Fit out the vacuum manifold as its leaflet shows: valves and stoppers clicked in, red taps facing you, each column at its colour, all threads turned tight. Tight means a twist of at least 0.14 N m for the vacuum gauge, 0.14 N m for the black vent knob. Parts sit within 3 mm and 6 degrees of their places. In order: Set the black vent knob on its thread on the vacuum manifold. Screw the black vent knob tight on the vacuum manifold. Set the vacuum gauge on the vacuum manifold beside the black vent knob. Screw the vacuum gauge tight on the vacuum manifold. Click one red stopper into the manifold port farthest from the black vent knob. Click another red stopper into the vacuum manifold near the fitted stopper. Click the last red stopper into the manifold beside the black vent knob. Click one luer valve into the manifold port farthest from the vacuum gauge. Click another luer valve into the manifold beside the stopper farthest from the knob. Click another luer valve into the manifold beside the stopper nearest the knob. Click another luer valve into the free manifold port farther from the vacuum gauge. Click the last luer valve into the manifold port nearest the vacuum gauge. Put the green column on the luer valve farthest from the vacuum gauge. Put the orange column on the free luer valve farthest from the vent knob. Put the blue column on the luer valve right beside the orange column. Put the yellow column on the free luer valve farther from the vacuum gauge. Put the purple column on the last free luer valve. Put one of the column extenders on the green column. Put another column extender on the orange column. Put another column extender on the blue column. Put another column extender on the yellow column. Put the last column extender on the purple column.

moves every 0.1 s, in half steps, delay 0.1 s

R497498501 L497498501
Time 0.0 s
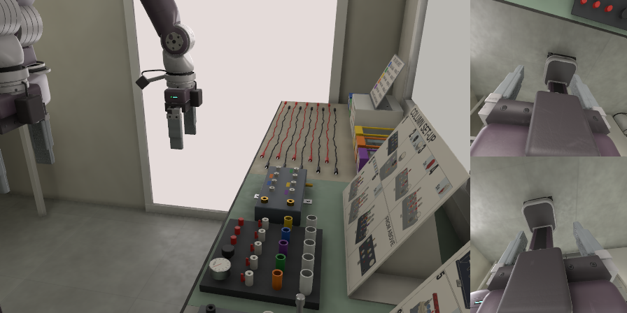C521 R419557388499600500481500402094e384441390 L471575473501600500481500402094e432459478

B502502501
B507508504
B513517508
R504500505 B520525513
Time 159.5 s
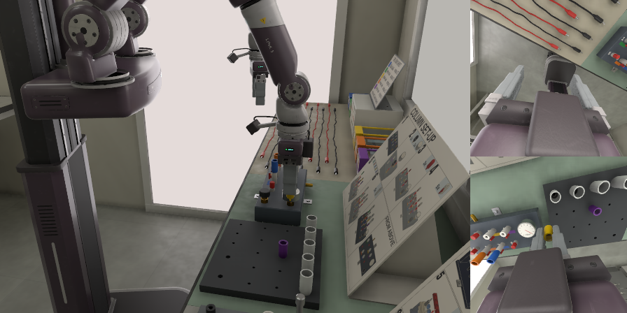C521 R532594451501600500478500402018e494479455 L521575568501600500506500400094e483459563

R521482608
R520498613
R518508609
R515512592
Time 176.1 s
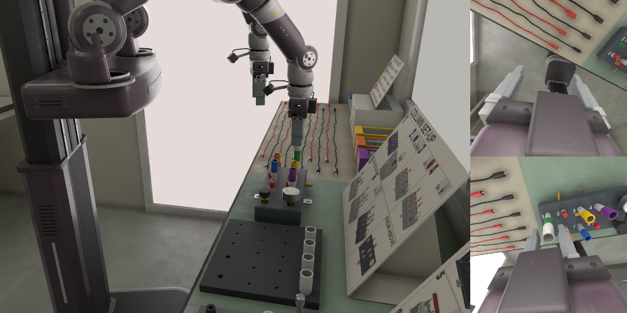C521 R544589510500600500478500403038e496487489 L521575568501600500506500400094e483459563

R498434492
R497444454
R493478413
R494500392500500500500
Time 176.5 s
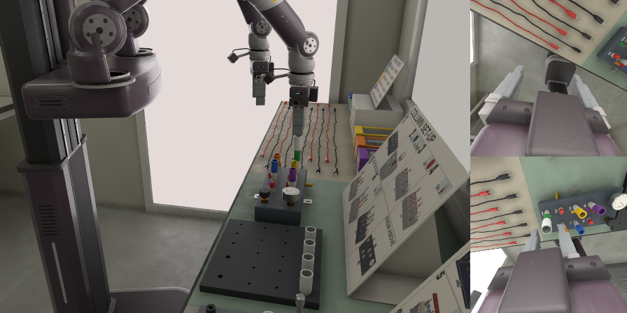C521 R544580504500600500478500403038e494478483 L521575568501600500506500400094e483459563

R493508389
R493512389e500500440 Le503502502
R493514389
R492518391
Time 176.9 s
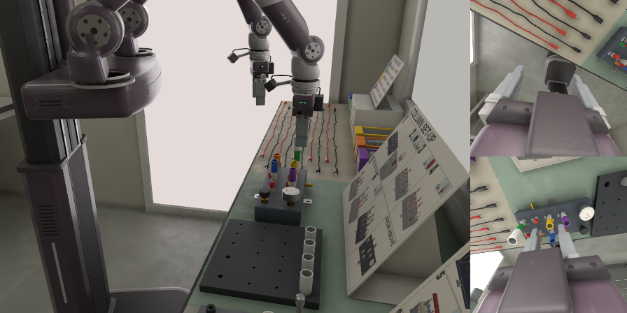C521 R543582484500600501478501403038e494476474 L522575568501600500506500400094e483459563

R491522392
R494526392
R494528392
R491532395
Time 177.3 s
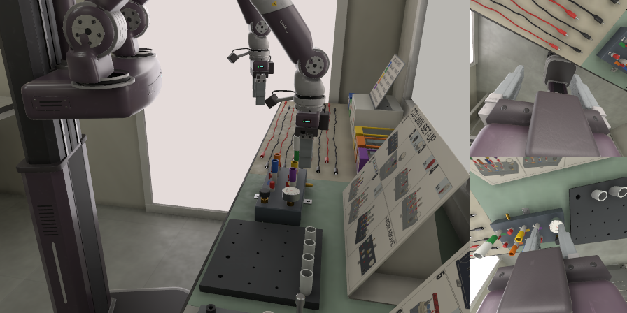C521 R542587459500600501478501403038e495479458 L521575568501600500506500400094e483459563

R492536398
R493542399
R493546403
R492546422
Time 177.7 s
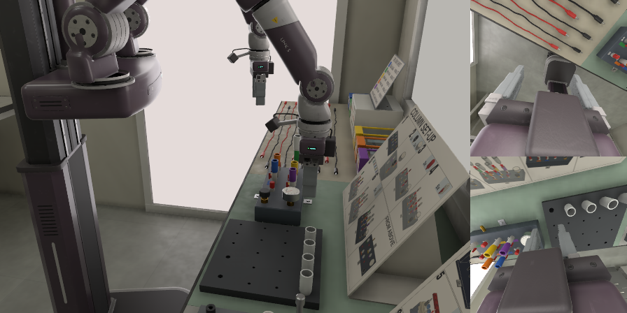C521 R541594440500600501478501402038e496484448 L521575568501600500506500400094e483459563

R495538446
R497522472
hold
hold
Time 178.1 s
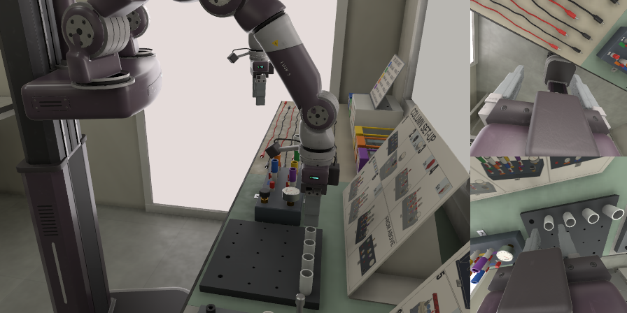C521 R540602428500600501478501403038e497492440 L521575568501600500506500400094e483459563

hold
R497500501498500499500
R497504501
R497528501
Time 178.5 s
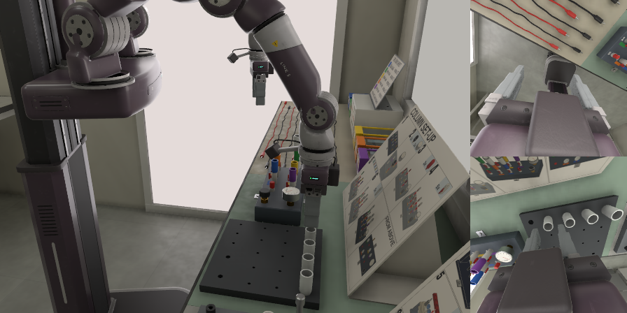C521 R540602428500600500478500403038e497492441 L521575568501600500506500400094e483459563

R498554503
R498552503
R499532502498498499500
R497514501
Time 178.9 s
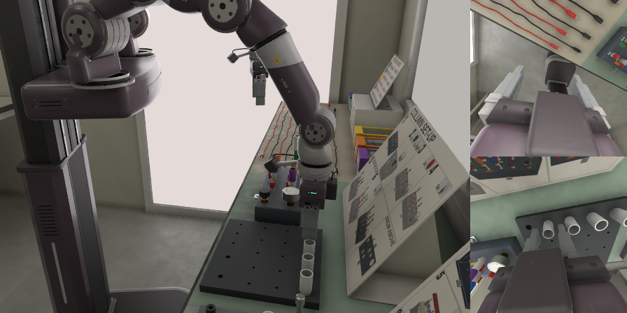C521 R540611428500600500478500402038e499500440 L522575568501600500506500400094e483459563

hold
hold
R499498502500500500481
hold
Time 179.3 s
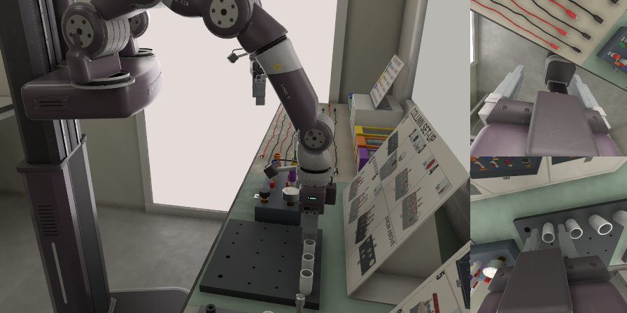C521 R540613428500600500479500402037e499500440 L521575568501600500506500400094e483459563

hold
R498498499
hold
hold
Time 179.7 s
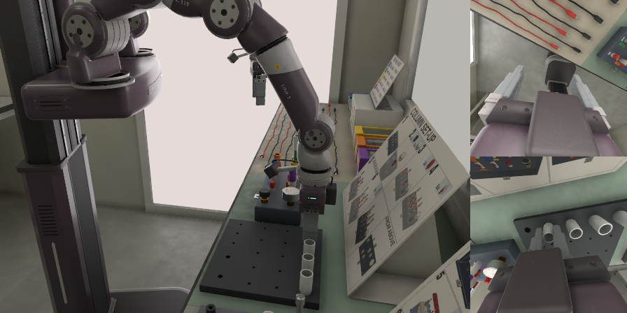C521 R540613428500600500479500402022e499501440 L521575568501600500506500400094e483459563

hold
hold
hold
R498498503
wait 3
R499472502
